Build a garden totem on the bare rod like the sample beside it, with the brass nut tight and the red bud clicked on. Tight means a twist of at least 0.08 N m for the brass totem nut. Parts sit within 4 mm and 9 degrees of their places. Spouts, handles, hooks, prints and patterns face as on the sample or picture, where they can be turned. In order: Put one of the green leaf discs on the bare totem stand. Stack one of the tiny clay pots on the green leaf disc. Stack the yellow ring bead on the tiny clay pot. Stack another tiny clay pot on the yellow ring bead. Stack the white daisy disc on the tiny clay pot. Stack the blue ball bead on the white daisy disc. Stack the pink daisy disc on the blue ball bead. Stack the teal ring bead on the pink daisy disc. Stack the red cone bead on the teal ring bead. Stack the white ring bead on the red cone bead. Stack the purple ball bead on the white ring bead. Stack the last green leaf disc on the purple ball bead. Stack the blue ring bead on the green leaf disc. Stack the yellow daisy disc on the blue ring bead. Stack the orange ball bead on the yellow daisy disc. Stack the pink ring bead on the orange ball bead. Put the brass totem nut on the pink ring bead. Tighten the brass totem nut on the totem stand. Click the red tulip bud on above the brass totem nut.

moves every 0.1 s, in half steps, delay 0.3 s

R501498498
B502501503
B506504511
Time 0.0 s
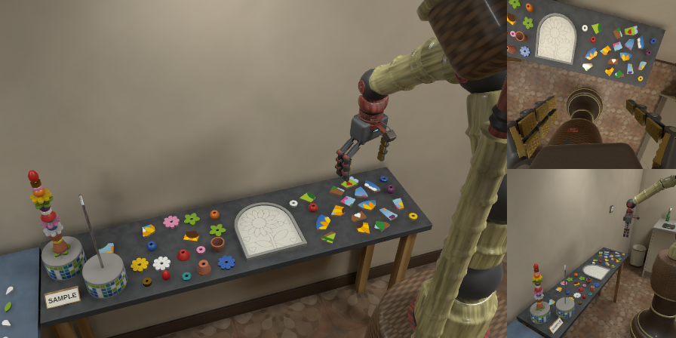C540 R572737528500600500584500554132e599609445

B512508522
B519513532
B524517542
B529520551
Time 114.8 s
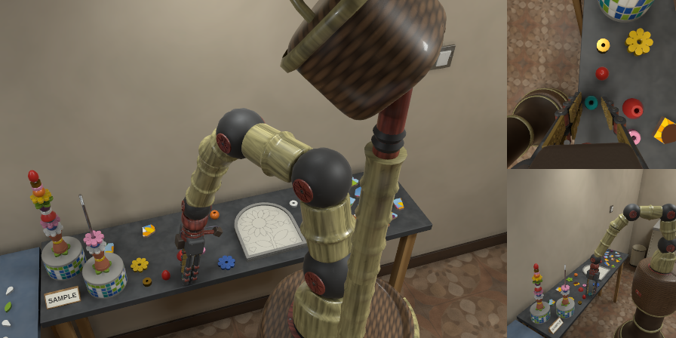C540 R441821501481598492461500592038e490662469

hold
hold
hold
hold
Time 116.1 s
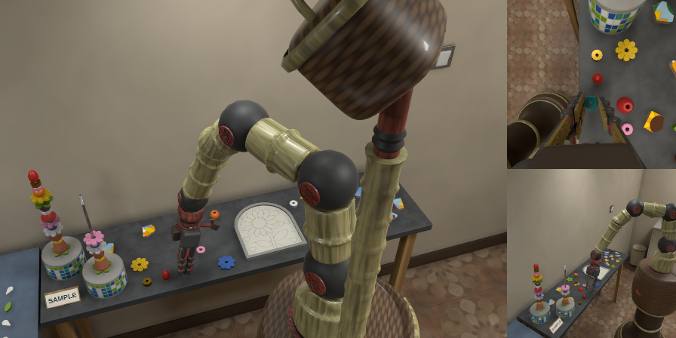C540 R436806501480598495472499596029e492651464

R454398492500530500500
R461394493500532500500
R468392494500534500500
R471390496500534500500
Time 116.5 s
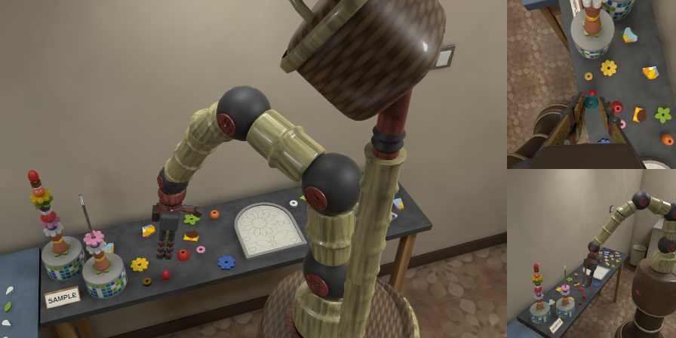C540 R425788500479598498491500600029e492642458

R471392496500534500500
R470392495499534502500
R467394495499534502500
R460398494498534499500
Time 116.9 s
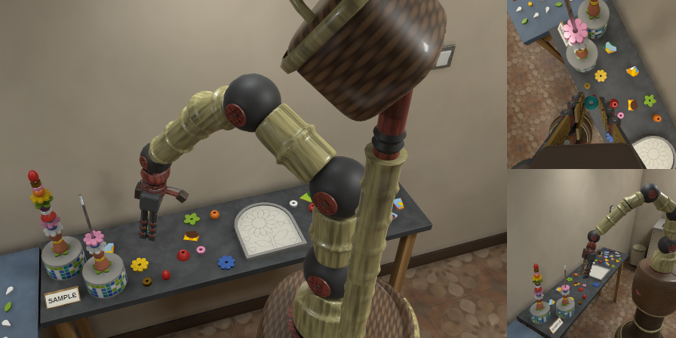C540 R418763499480598505519499598029e497628448

R449402495498532499500
R436410494500530500500
R427418495500530500500
R419428493502530501500
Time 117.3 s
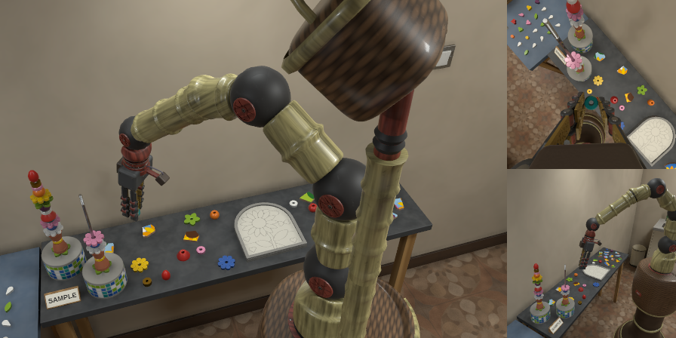C540 R409741498481598509542500591029e499622443

R412440492500528503500
R414458492500526503500
R422474493499526502500
R446494495500522503500
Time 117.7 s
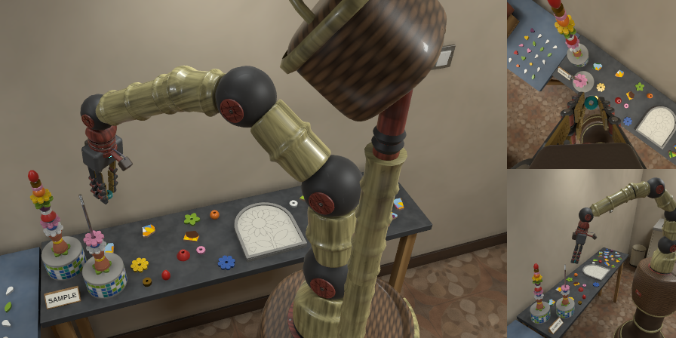C540 R394727497484598513559499581029e493622442

R472504499500516503500
R493504499
hold
hold
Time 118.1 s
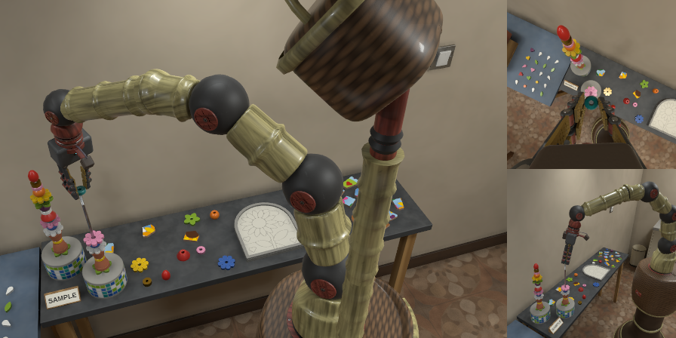C540 R378724496486598515573500568029e481628444

hold
hold
R503500503
hold
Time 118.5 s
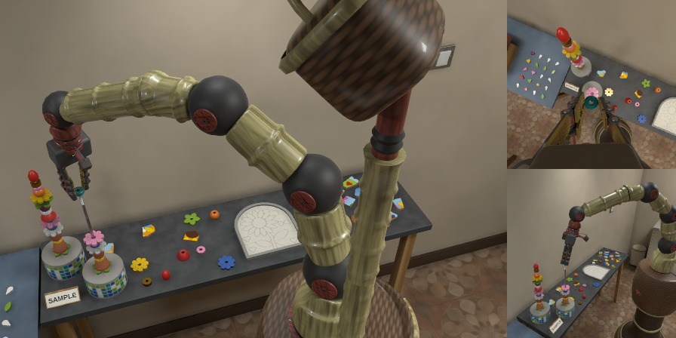C540 R378724496485598515573500568029e481628444

hold
hold
hold
R503498500
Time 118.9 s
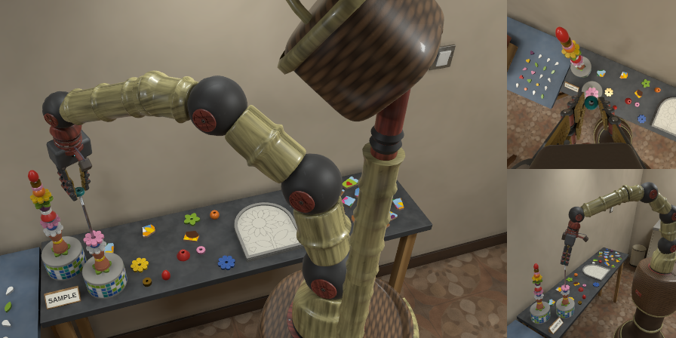C540 R378724496486598515573500568029e481628444

R502500501
R502502501
R503502500
R503504500
R503504500
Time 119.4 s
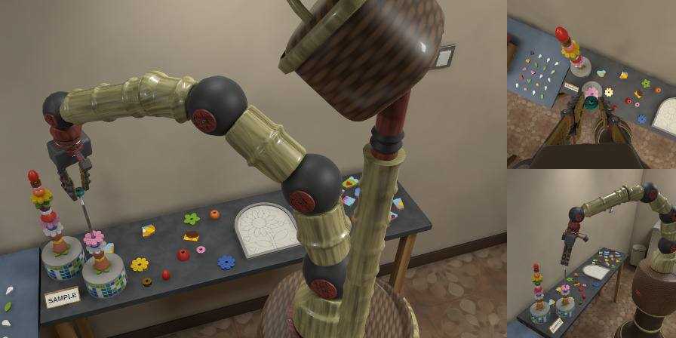C540 R378725496486598515573500568029e481628444

R503506500
R503504500
R503504500
R503504500
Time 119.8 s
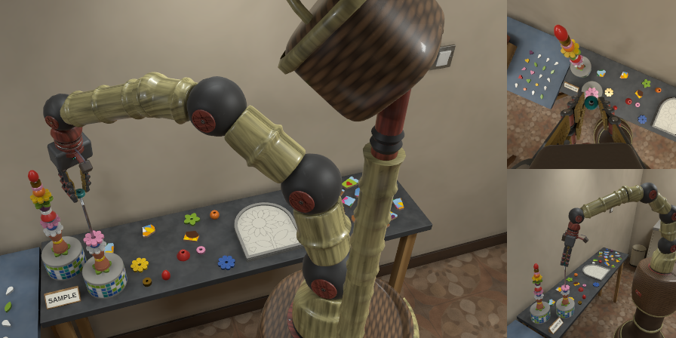C540 R378727496486598515573500568029e480629445

R503504500
R503502500
hold
hold
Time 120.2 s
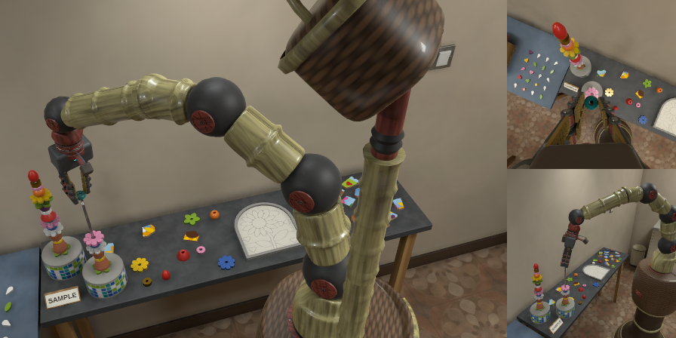C540 R378728496486598515573500568029e480629445

hold
R504522501503500503500
R504550501506500505500
R504576498512500511500
R505586497517500514500
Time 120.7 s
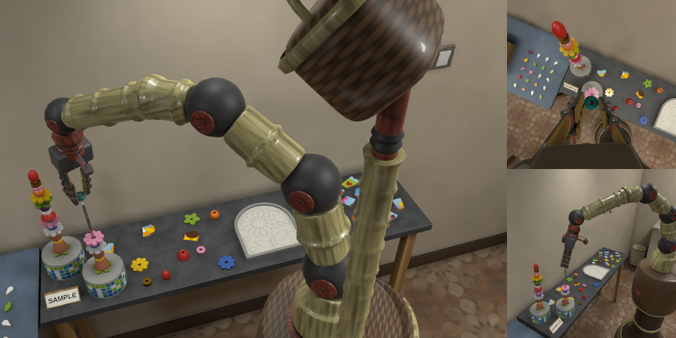C540 R378729496485598515573500568029e480629445

R507592495515500513500
R504590495509500511500
R503582500
R503572500
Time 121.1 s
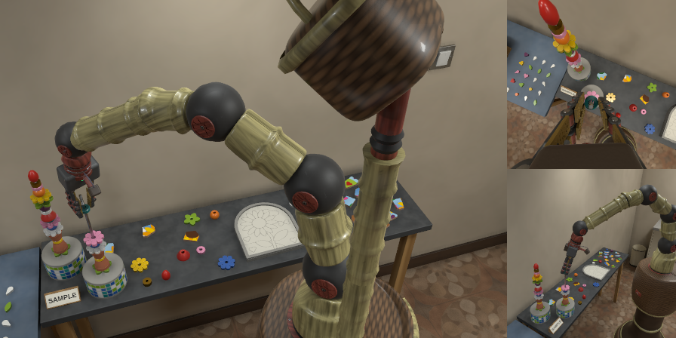C540 R379746496479595524574499568029e479633443

R503552500
R503534500
R503514500
R503504500502500501515
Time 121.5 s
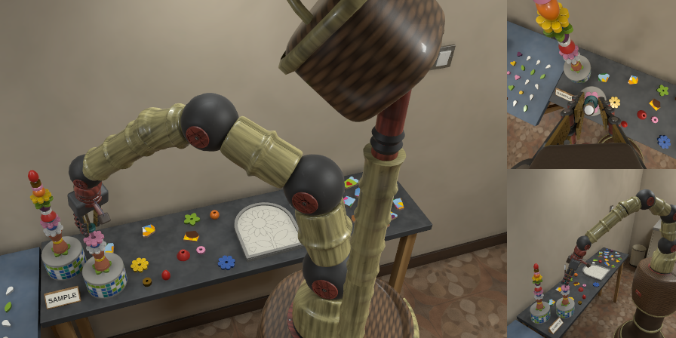C540 R379763496476593527574500568028e475639445

R503496500
hold
hold
hold
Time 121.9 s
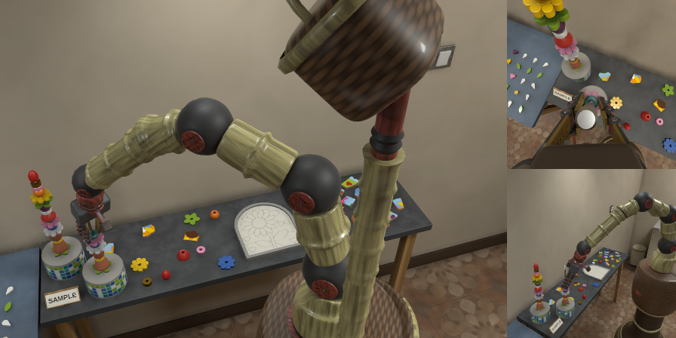C540 R379767496475593527574500568028e474640445

hold
hold
hold
hold
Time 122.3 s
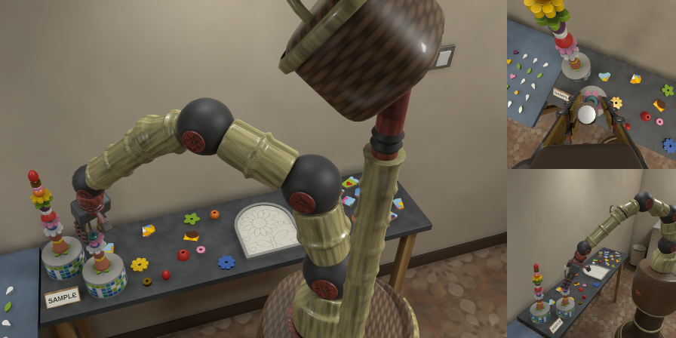C540 R379767496475593527574500568044e474640445

hold
R503494500
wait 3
R520488483
R537480463
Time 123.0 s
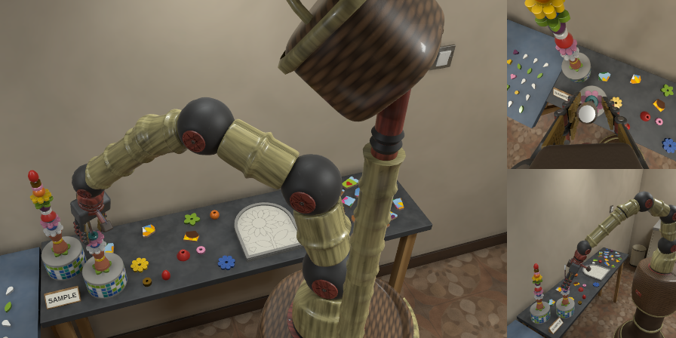C540 R379766496475593527574500568044e475640445

R549472453500496500500
R556476454498492499512
R566498473497484497500
R576522498495474496500
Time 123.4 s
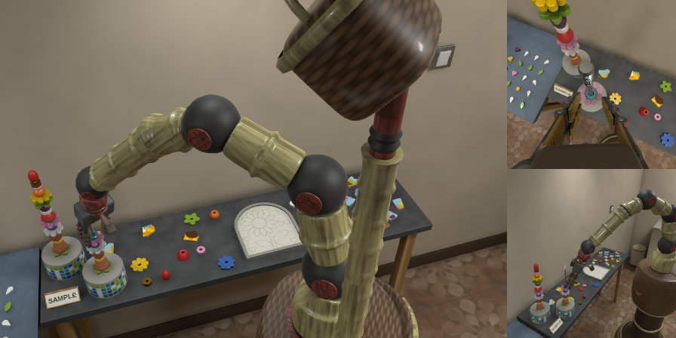C540 R385763490475593527573500568044e481635441

R584542523495468493500
R582554543495466493500
R573560553497466495500
R561562558497464495500
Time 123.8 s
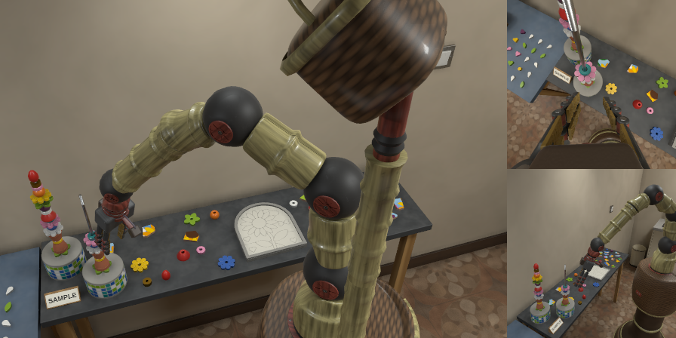C540 R400767488473594521560500580055e489630441

R555562561498462493500
R554564563498462493500
R555562564500462497500
R558566564500462497500
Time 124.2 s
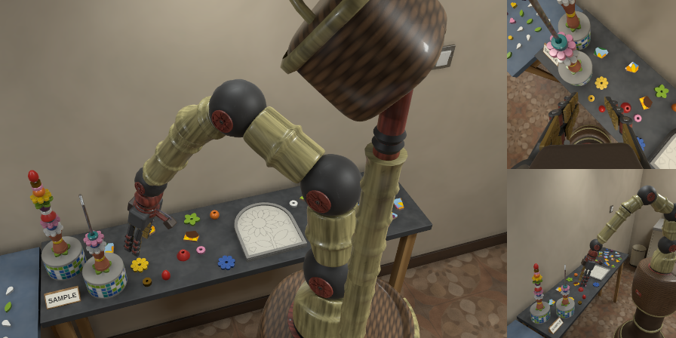C540 R412779498472595512541500591056e489633450

R559566563501464496500
R558568558501466496500
R553566552503468497500
R547562544503470497500
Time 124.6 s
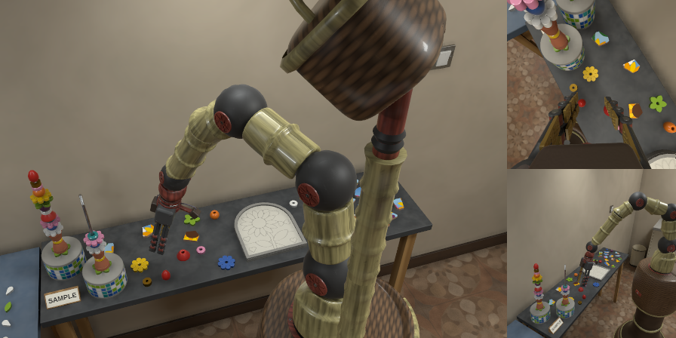C540 R424794512473596503514501599056e490644463

R533548526503476497500
R518534513501484498500
R507514504503492500500
hold
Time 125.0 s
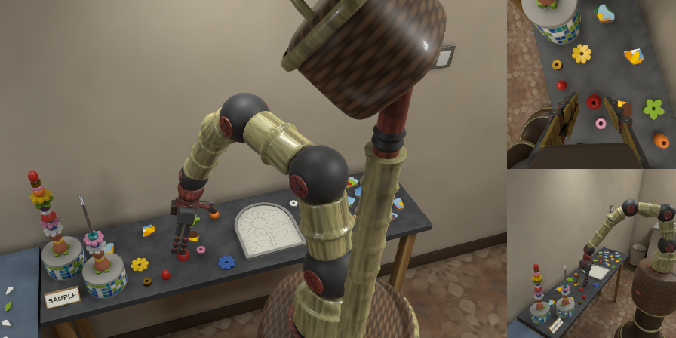C540 R435808523475597497491501600056e492656475

R501496496
hold
hold
hold
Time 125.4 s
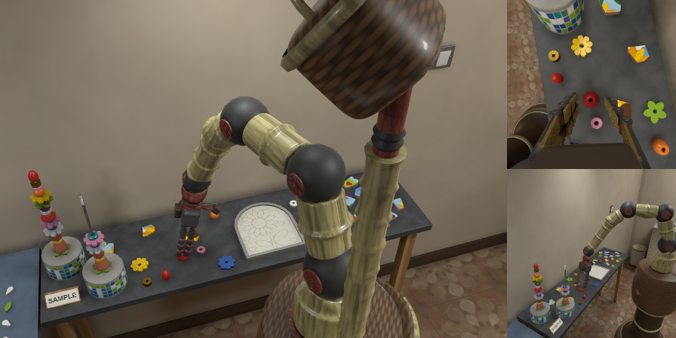C540 R436811524476597497485500599056e492660478

R500496497
hold
hold
hold
R498512496
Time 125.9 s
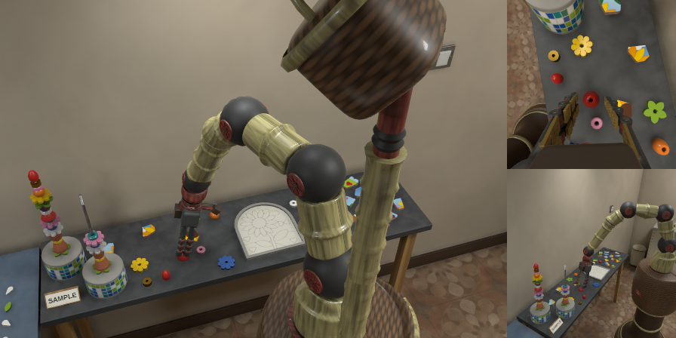C540 R436812524476597497486500599056e491660477

R497526495
R498532496
R498526499500500500495
R503522497
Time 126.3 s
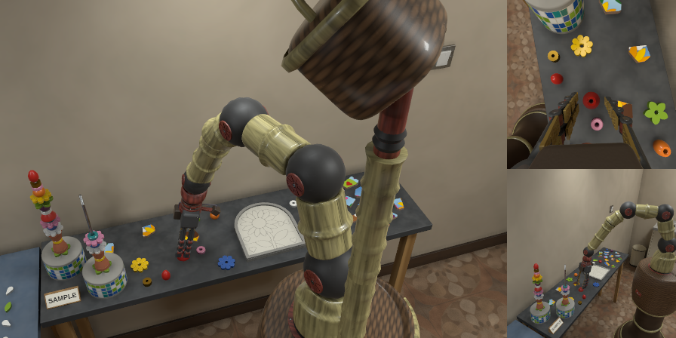C540 R435815523476597497486500599056e490662478

R501514498
R501506498
hold
hold
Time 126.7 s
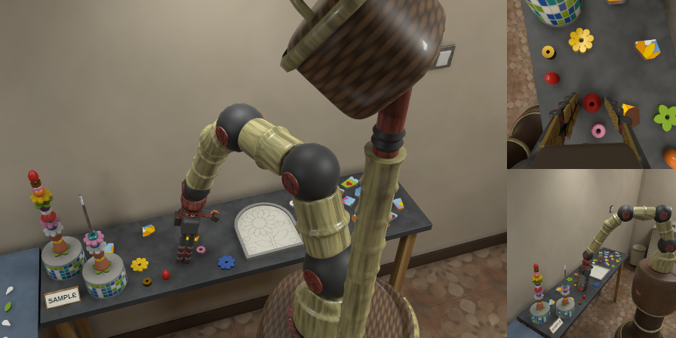C540 R435820523476597496486500599051e489666480

R501496498500500500482
hold
R501498498
hold
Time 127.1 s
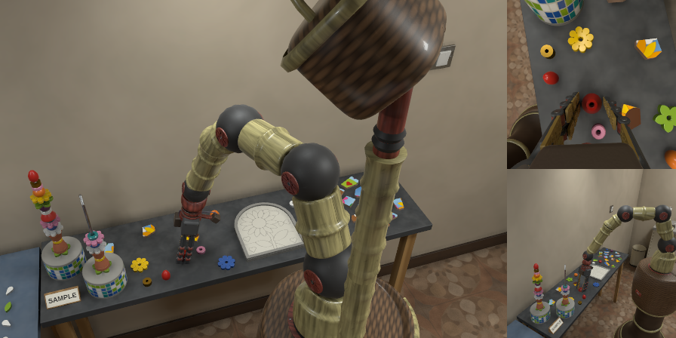C540 R435821523476597496486500599050e489667480

hold
hold
hold
hold
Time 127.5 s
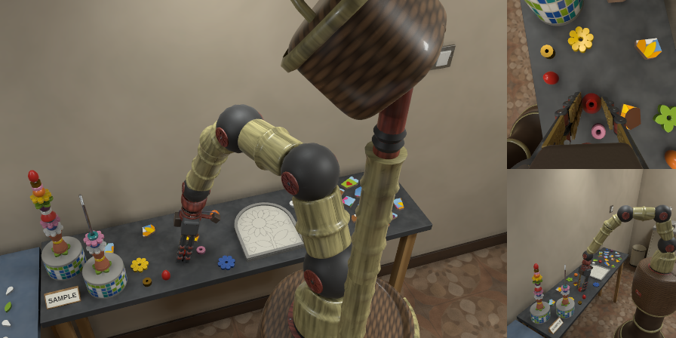C540 R435820523476597496486500599042e489667480

R498472496502504501500
R494444495502508501500
R476416487500514500500
R463406478498518499500
R450402475498522499500
R447404472500522500500
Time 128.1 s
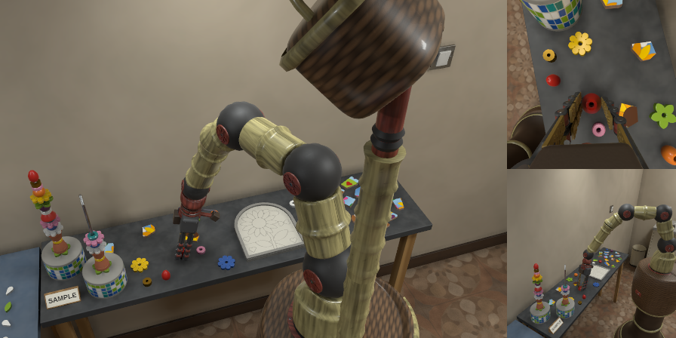C540 R434815523475597498489499599042e490662478

R449404474500522500500
R453402475500524500500
R456400477500524500500
R460398479500524500500
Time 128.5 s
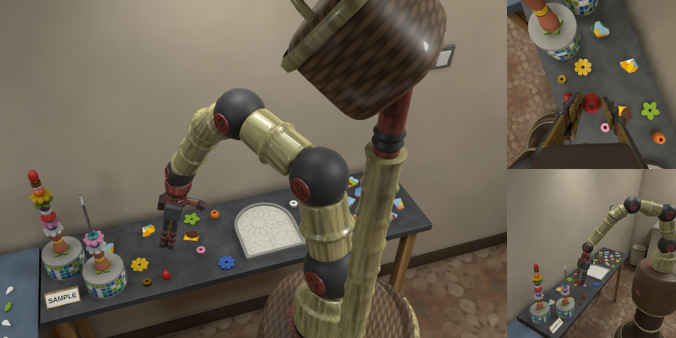C540 R423793518476597502506499600042e489645467

R463394481499526502500
R468392482499526502500
R470394482498526499500
R469394484498526499500
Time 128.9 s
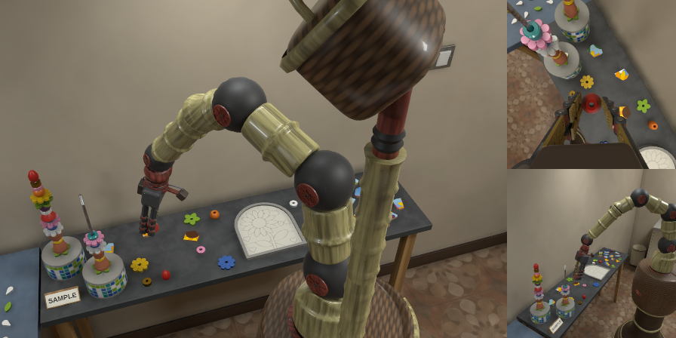C540 R415775514477597506521499598042e490637460

R466394484500526500500
R465396483500526500500
R457400476500526500500
R447408472499524502500
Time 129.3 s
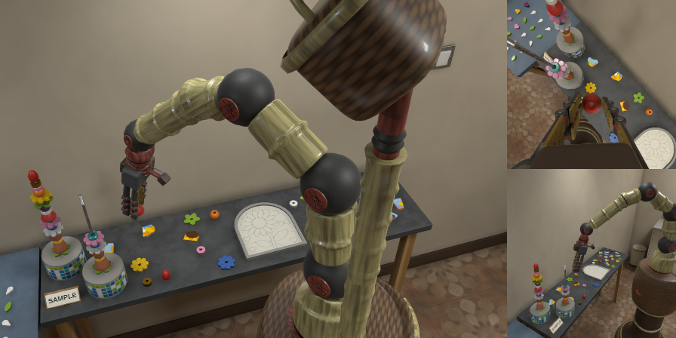C540 R408753510478597510540500592042e493628451

R433420468499524502500
R425434464500522500500
R424454463500520500500
R428474464500520503500
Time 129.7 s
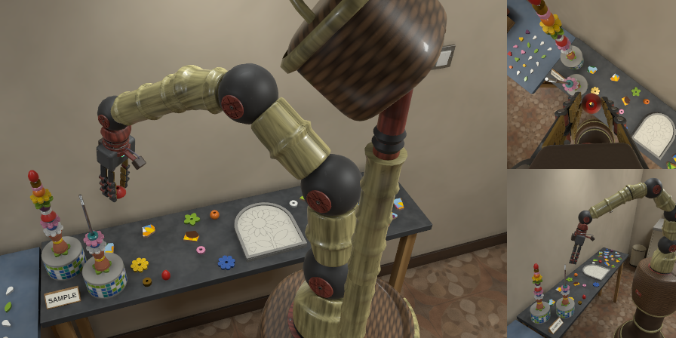C540 R398732506480597514557500582042e494623446

R449494474500518503500
R471506485500514503500
R490506494
R501500498500502500500
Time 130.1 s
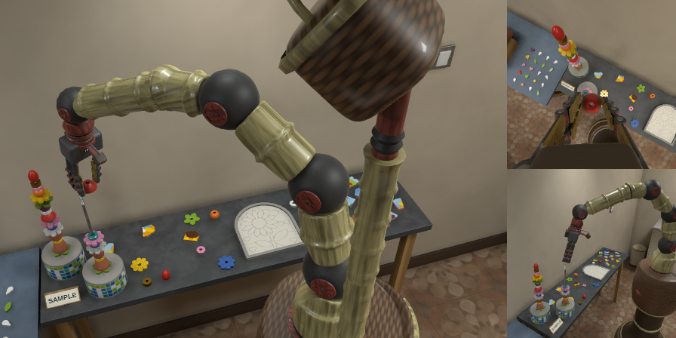C540 R382722499483597517569499572042e485625444

hold
hold
hold
hold
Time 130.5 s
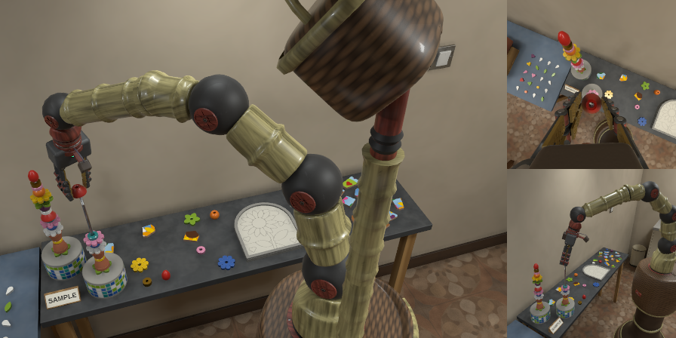C540 R378724496484597518574500568042e482627443

hold
R504496501
R506496502
hold
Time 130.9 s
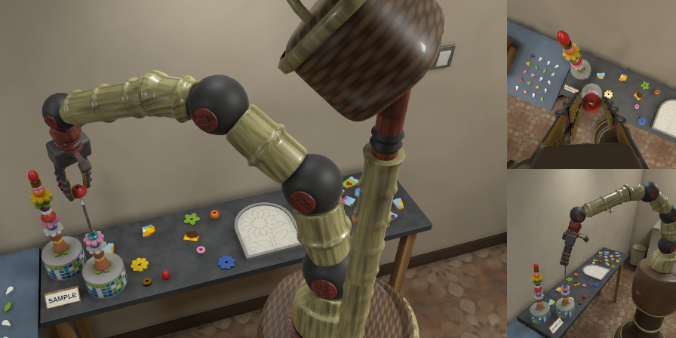C540 R378724496484597518574499568042e481627443

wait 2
R503498500
R503500500
R503504500
R503504500
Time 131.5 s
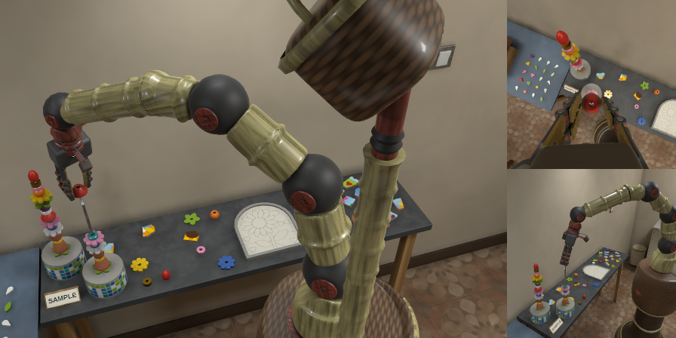C540 R378724497484597518574499568042e482627443

R503504500
R503504500
R503504500499500502500
R502504501
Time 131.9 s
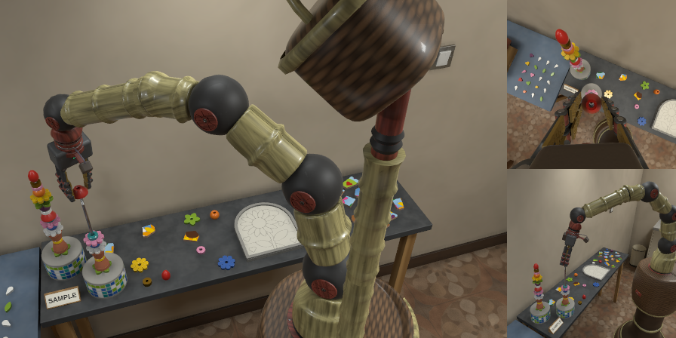C540 R378725497484597518574499568042e481627444

R502504501
R503506500
hold
hold
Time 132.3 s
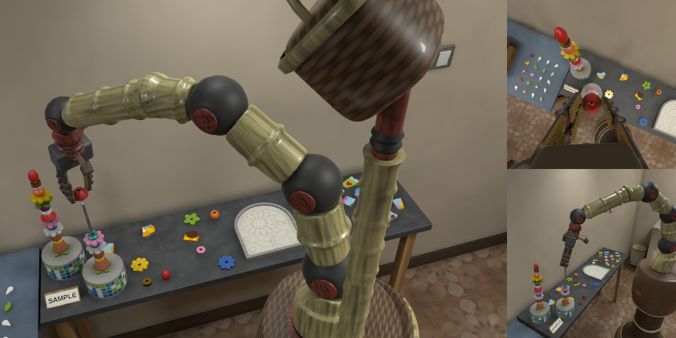C540 R378727497484597518574500568042e481627444

R503496500
hold
hold
R503520500503500503500
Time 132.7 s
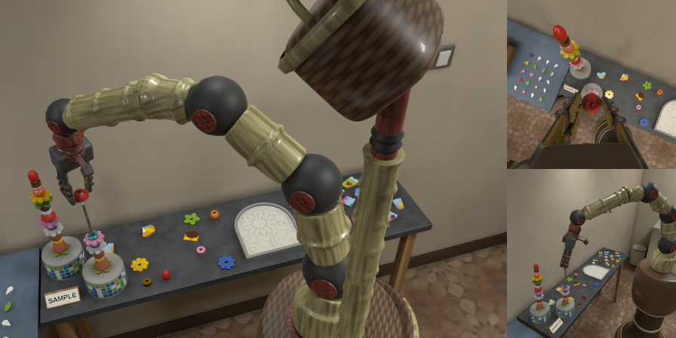C540 R378728497484597518574500568042e481628444

R503546500506500505500
R504572498511500509500
R504582498514500512500
R505588497512498513500
R504584498509498511500
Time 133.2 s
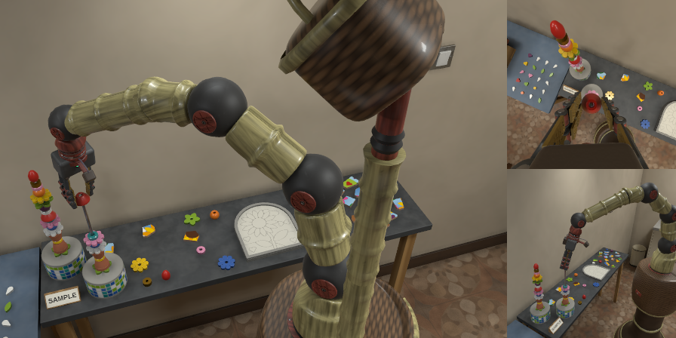C540 R378735497482596520574500568042e480629443

R504576498
R503568500
R503552500
R503530500
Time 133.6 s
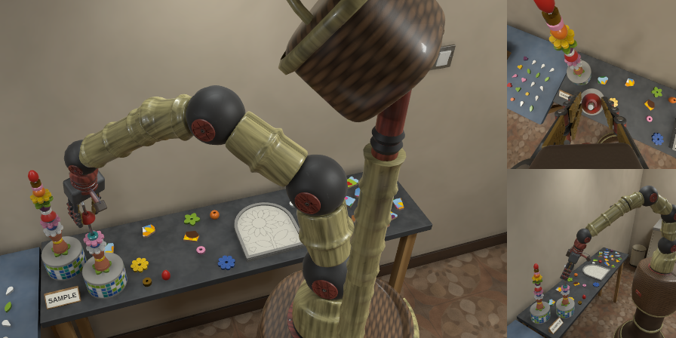C540 R378753497474592528573500568042e478634443

R503510500
R503502500500500500515
R503498500500500500500
hold
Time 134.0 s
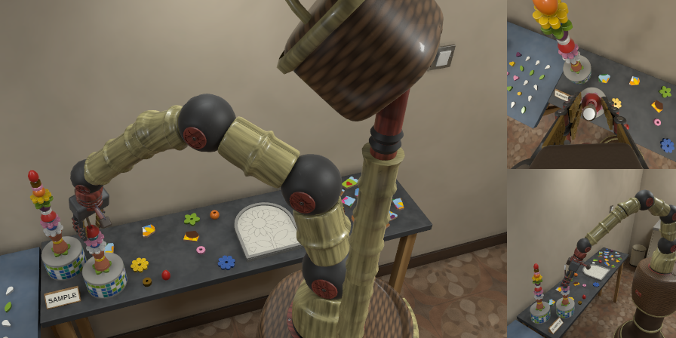C540 R378764496474593528573500568042e475638445

hold
hold
hold
hold
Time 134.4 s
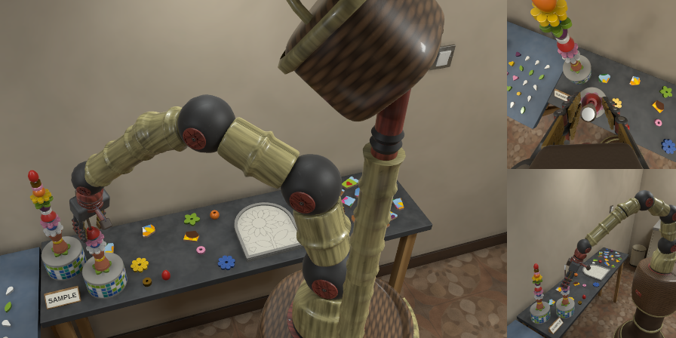C540 R378764496474593528573500568051e475638445

hold
R521488482
R539478462
R551472454500504500500
R557474459498508499486
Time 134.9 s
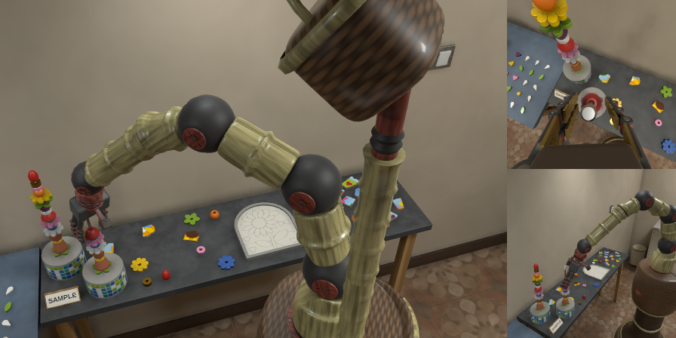C540 R379764496474593528573500568057e476637444

R572484478497512497500
R588494505497516497500
R601504530495518496500
R605508544495518496500
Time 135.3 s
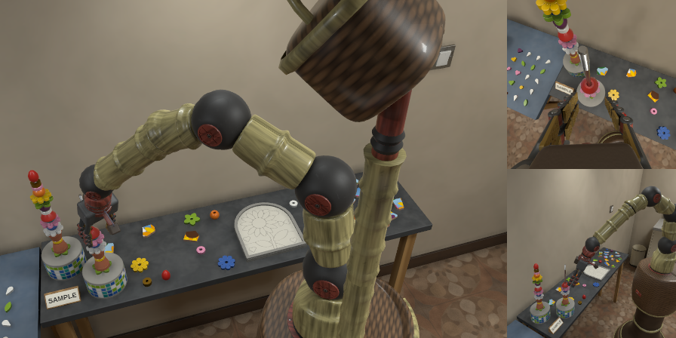C540 R388760488475593529575500566057e483632439

R601512554495518496500
R597518559495518496500
R592522565495520496500
R590524568497522497500
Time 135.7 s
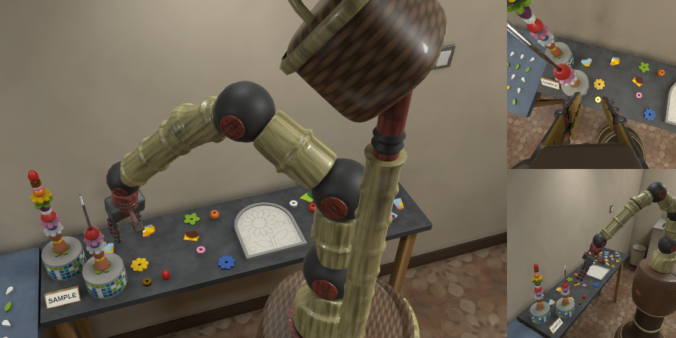C540 R408760492480594529583501556043e494627439

R588526569498522496500
R588528569498520496500
R585530569498520499500
R584530571498522499500
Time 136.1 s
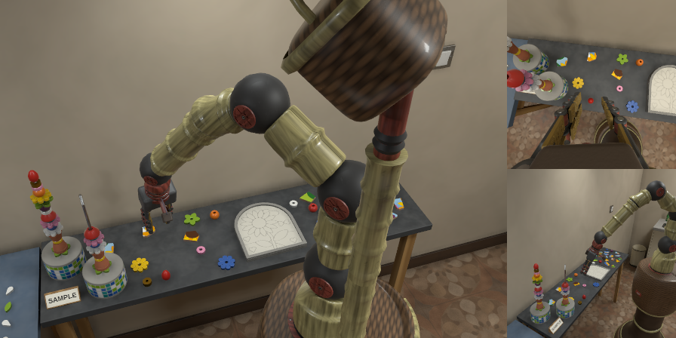C540 R430766507486595528591501542043e501627446

R584530571498522499500
R585532569498520499500
R584534568498520499500
R584534568500520497500
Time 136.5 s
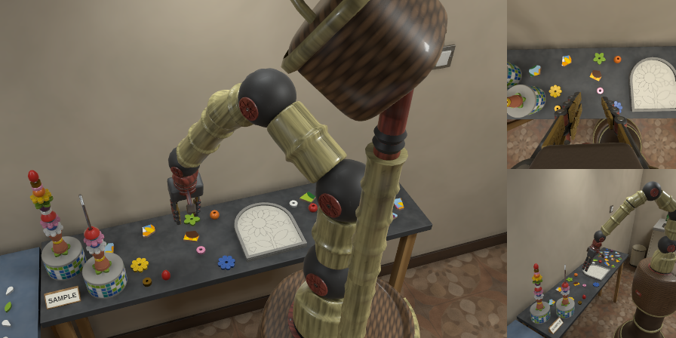C540 R446772520491596527595501530043e503628452

R584534568500518497500
R584534565498518499500
R584534565498518499500
R587534565500518497500
